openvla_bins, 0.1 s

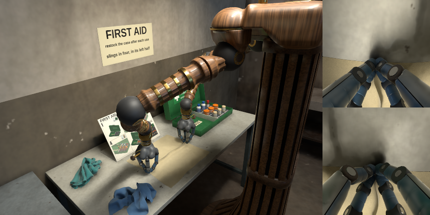R 182 237 1590, 5 92 39, 8 39 -92, 3, tips 0 -13 181, 12 -3 182, 2 9 183, -13 -3 182. L -78 370 1315, 4 92 39, -100 7 -6, 4, tips 0 9 183, 9 -2 183, 0 -14 181, -13 1 180. Base. Camera 1678, -5 -92 -40

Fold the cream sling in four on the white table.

128 128 128 128 128 128 0 128 135 123 117 128 121 128 118 120 138 128 121 128 128 128 128 128 128 0 128 121 123 118 129 119 128 137 120 137 127 120 128 128 128
